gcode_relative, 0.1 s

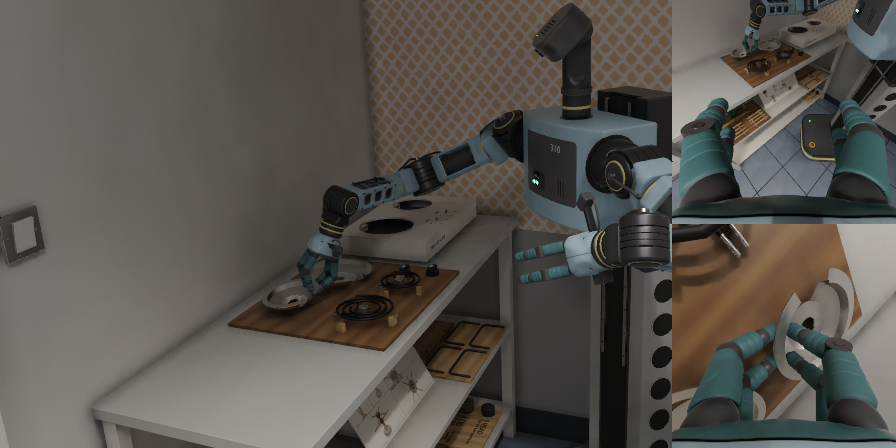R 623 -267 64, 43 3 -90, 90 6 43, 2, tips 19 -9 130, 19 8 131, -19 9 131, -19 -8 131. L 361 422 303, 5 -90 -42, -100 -5 -2, 112, tips 19 66 131, 19 -66 131, -19 -66 131, -19 66 131. Base. Camera 1022 1484 775, -25 -92 -30, -95 29 -9

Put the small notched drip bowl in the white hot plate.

T1 G91 G1 X-12.4 Y-12.2 Z10.4 A0.0 B0.0 C-3.7 S0.0
